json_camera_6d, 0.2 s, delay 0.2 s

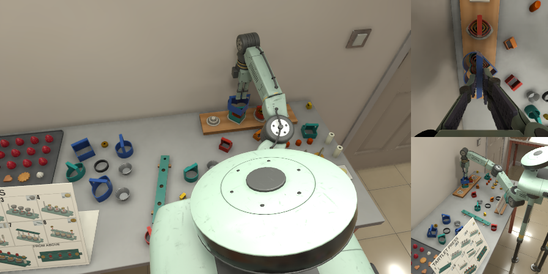R 153 -189 1209, -2 65 76, 17 75 -64, 12. Base. Camera 969, 1 -65 -76
{"arm": {"position": [0.153, -0.189, 1.209], "rotation": [0.985, -0.118, 0.123, 0.170, 0.748, -0.641], "gripper": 0.012}, "base": [0.000, 0.000, 0.000]}

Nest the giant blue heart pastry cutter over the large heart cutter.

{"arm": {"position": [0.154, -0.161, 1.241], "rotation": [0.985, -0.117, 0.123, 0.169, 0.749, -0.641], "gripper": 0.010}, "base": [0.000, 0.000, 0.000]}
